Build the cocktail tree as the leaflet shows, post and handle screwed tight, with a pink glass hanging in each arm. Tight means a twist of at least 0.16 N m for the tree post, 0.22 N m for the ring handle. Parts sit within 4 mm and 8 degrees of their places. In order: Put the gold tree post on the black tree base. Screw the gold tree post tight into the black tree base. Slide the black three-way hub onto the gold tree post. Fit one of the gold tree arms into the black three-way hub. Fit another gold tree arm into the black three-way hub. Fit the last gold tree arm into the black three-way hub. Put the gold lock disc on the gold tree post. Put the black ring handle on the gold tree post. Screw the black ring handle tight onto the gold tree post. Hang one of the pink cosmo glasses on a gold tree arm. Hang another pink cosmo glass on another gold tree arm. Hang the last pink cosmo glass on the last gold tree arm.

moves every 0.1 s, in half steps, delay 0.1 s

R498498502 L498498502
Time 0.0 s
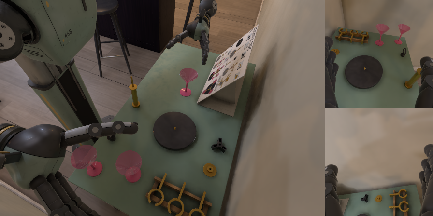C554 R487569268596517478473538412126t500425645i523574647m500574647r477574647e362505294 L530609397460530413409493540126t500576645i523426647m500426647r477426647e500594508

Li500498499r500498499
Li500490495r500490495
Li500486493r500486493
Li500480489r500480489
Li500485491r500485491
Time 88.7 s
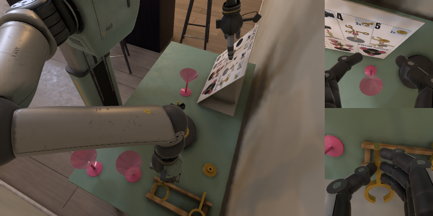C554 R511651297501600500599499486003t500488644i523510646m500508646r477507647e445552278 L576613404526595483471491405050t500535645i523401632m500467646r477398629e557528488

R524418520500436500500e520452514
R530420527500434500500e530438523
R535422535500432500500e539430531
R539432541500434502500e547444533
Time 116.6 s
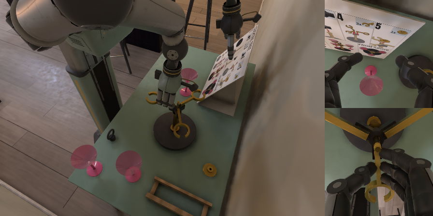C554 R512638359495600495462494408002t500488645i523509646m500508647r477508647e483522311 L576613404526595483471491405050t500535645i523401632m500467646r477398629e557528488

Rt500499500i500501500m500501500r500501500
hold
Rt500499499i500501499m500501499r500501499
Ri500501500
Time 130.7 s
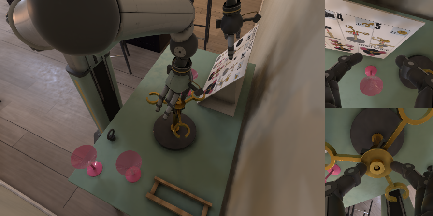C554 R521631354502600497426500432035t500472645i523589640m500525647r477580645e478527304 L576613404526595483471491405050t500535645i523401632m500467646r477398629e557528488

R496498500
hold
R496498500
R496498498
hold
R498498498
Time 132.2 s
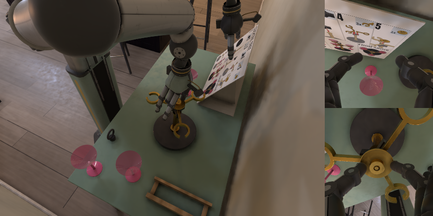C554 R521632354502600497426500432035t500472645i523589640m500525647r477580645e479528304 L576613404526595483471491405050t500535645i523401632m500467646r477398629e557528488

R498508500
R496508500
R496506500
R496506500
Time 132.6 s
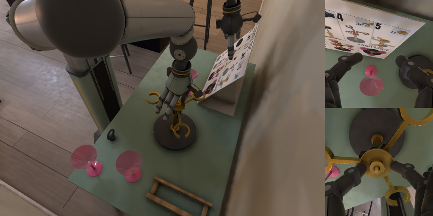C554 R521634354502600496426499432035t500472645i523589640m500525647r477580645e480529304 L576613404526595483471491405050t500535645i523401632m500467646r477398629e557528488

hold
R498504500
R498504500
hold
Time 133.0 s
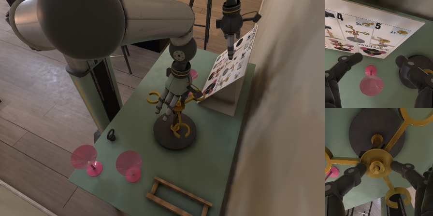C554 R521634354502600497426499432035t500472645i523589640m500525647r477580645e480529304 L576613404526595483471491405050t500535645i523401632m500467646r477398629e557528488

hold
R498498500
hold
R498500500
hold
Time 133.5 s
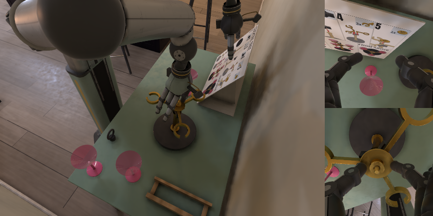C554 R521634354502600497426499432035t500472645i523589640m500525647r477580645e480529304 L576613404526595483471491405050t500535645i523401632m500467646r477398629e558528488

R498498500
hold
hold
hold
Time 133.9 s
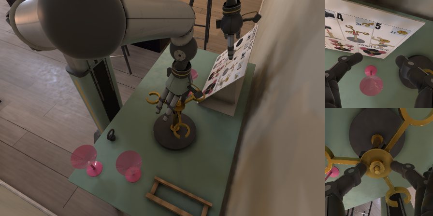C554 R521634354502600496426499432035t500472645i523589640m500525647r477580645e480529304 L576613404526595483471491405050t500535645i523401632m500467646r477398629e557528488

R496500500m500485495r500499500
R496502500t500506498i500504497m500490496r500505497
R496504500t500500499i500508494m500498499r500514492
R496506500t500496500m500505500
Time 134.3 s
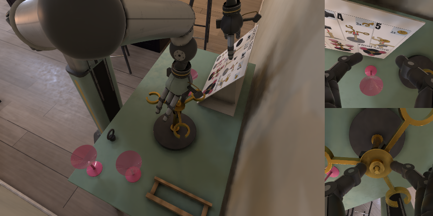C554 R521634354502600496426499432036t500472644i523590639m500525646r477584642e480529304 L576613404526595483471491405050t500535645i523401632m500467646r477398629e557528488

Ri500513489m500506501r500513491
Rt500495501m500507501r500512491
Rt500495501m500506500r500510492
R498502500500500500500i500507494m500501500
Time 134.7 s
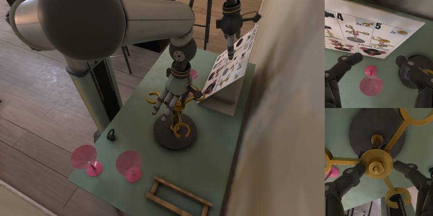C554 R521635354502600497426499432043t500471644i523598633m500531647r477600632e480529304 L576613404526595483471491405050t500535645i523401632m500467646r477398629e558528488

Rt500494502i500504496
Ri500504496
Rt500494502i500502498
Ri500501499
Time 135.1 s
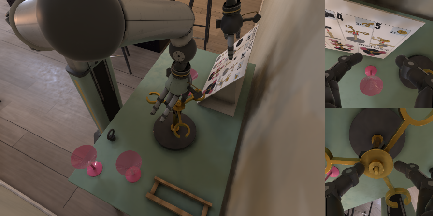C554 R521635354502600497426500432046t500468645i523602629m500531647r477602629e480529304 L576613404526595483471491405050t500535645i523401632m500467646r477398629e558528488

R496500500t500495501
R496488500
R496474500500502498500t500498500
R492464498500506494500t500501499
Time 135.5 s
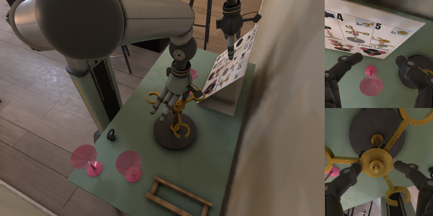C554 R521632354503600497426500433050t500464646i523602629m500531647r477602629e478528303 L576613404526595483471491405050t500535645i523401632m500467646r477398629e557528488

R488462494500510490500t500503499
R486462490500516484500t500504499
R484464488502522478500
R482464488504522476500
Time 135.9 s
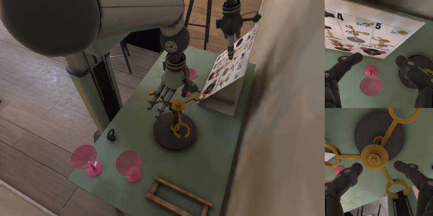C554 R519624352514599497419510442047t500466645i523602629m500531647r477602629e470524299 L576613404526595483471491405050t500535645i523401632m500467646r477398629e557528488

R482468488504520478500
R486470490502516482500
R488476492502510490500
R494486496500506496500
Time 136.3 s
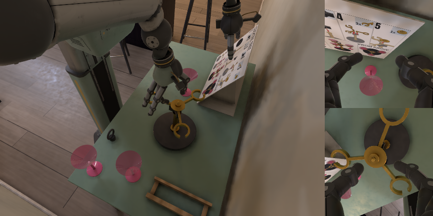C554 R516618350526596497415522452046t500467645i523602629m500531647r477602629e461523294 L576613404526595483471491405050t500535645i523401632m500467646r477398629e557528488

R498496500500502498500
hold
R498498500
B499500499
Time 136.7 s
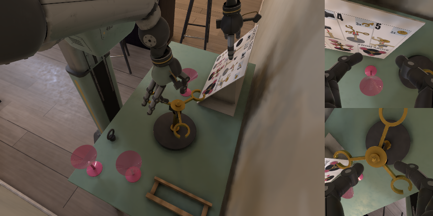C554 R516617350527596497415522453046t500467645i523602629m500531647r477602629e460522294 L576613404526595483471491405050t500535645i523401632m500467646r477398629e558528488

B493503492
B480508480
B467514467
B456518455
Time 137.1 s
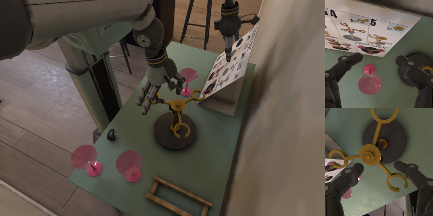C554 R507618351526596496412522458046t500467645i523602629m500531647r477602629e447522299 L570614402524595482466491406050t500535645i523401632m500467646r477398629e556528488

B449522448
B446523445
B449522447
B453521450
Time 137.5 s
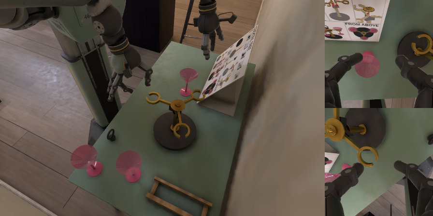C554 R479617362526596491407523472046t500467645i523602629m500531647r477602629e413522319 L549613402522595478452491413050t500535645i523401632m500467646r477398629e550528487

B462517459
B474511472
B488505488
hold
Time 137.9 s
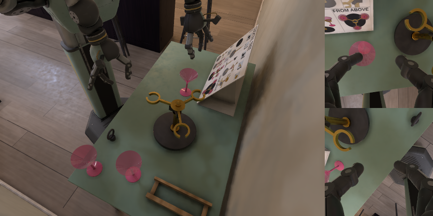C554 R466617369525596488405523481046t500467645i523602629m500531647r477602629e396523332 L539613403520595476444491418050t500535645i523401632m500467646r477398629e547528487

hold
hold
hold
hold
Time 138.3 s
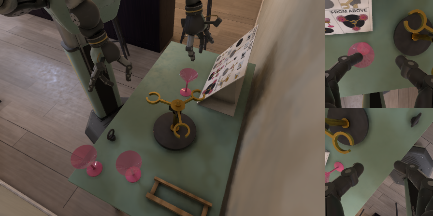C554 R467618367525596489404522481046t500467645i523602629m500531647r477602629e396522332 L540614402519595477444491418050t500535645i523401632m500467646r477398629e547528487

hold
hold
hold
hold
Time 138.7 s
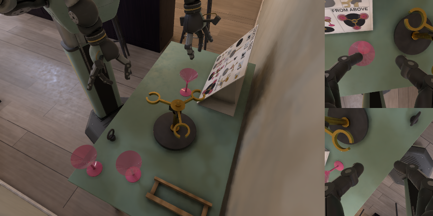C554 R466617368525596489404522481046t500467645i523602629m500531647r477602629e396522332 L540613402520595476444491418050t500535645i523401632m500467646r477398629e547528487

R496512494502508500500
R492526488506520502500
R486538480508532502500
R482546474510542500500
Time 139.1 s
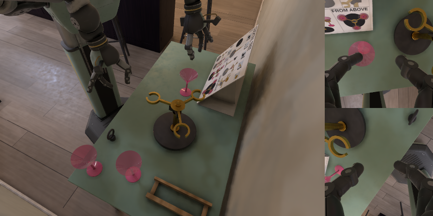C554 R465622365522597489403522495046t500467645i523602629m500531647r477602629e396526330 L540613402520595476444491418050t500535645i523401632m500467646r477398629e547528487

R481552472510552498500
R479552472510558498500
R478550474512558502500e494532486
R478550474516558506500e498534490
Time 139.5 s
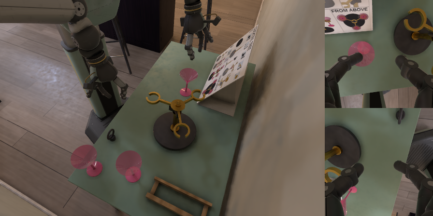C554 R461634359518598490409520537046t500467645i523602629m500531647r477602629e395535326 L540613402520595476444491418050t500535645i523401632m500467646r477398629e547528487

R480550474516554512500e504534490
R480552474516546518500
R480552474514532518500
R482550474510520514500
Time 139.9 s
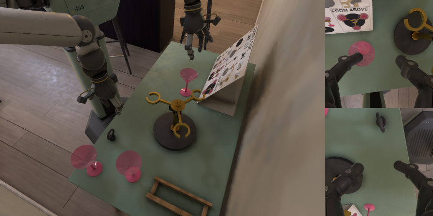C554 R457646353504600497425505567046t500467645i523602629m500531647r477602629e396542324 L540613402520595476444491418050t500535645i523401632m500467646r477398629e547528487

R478554476506512508500
R478552478
R476552476
R478548476
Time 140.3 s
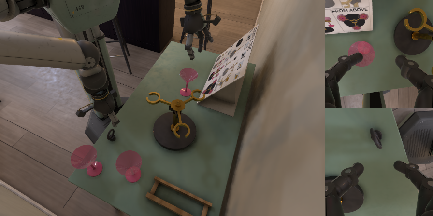C554 R453657347500600500429500570046t500467645i523602629m500531647r477602629e394549322 L540613402520595476444491418050t500535645i523401632m500467646r477398629e547528488

R482538482e490518496
R488524490
R492510496
hold
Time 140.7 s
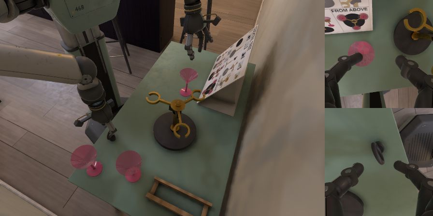C554 R450664344500600500429500570046t500467645i523602629m500531647r477602629e392552322 L540613402520595476444491418050t500535645i523401632m500467646r477398629e547528488

hold
hold
hold
R500498502
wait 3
R500518502
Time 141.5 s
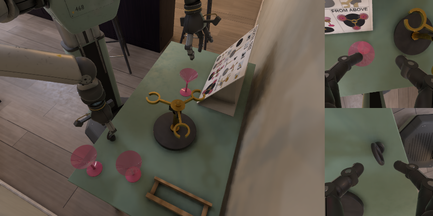C554 R450664344500600500429500570046t500467645i523602629m500531647r477602629e392552322 L540613402520595476444491418050t500535645i523401632m500467646r477398629e547528487

R500540502500498500500e514536498
R500554502e508554496
R500560502
R498556502
